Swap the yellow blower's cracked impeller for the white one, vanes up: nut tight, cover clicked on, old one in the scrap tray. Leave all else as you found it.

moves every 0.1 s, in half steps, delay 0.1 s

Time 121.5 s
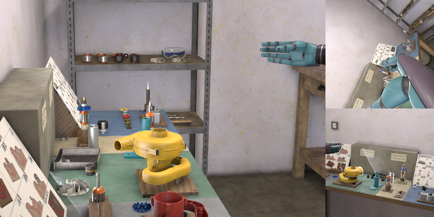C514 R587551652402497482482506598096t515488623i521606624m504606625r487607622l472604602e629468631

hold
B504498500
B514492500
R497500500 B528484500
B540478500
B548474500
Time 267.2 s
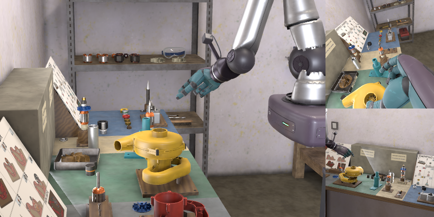C514 R518584640423564507509500600046t515504624i515588626m506543574r490540566l479539560e583471621

done
